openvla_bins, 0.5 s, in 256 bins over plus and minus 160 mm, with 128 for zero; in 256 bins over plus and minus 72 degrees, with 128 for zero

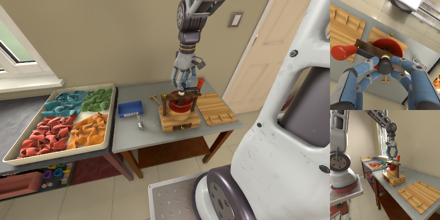R 84 -121 535, 1 68 73, -78 46 -43, 26, tips 18 -21 147, 18 21 146, -18 21 146, -18 -21 147. Camera 583, 0 -68 -73

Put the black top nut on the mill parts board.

128 128 128 128 200 206 51 128 128 128 128 128 128 128 128 128 128 128 128
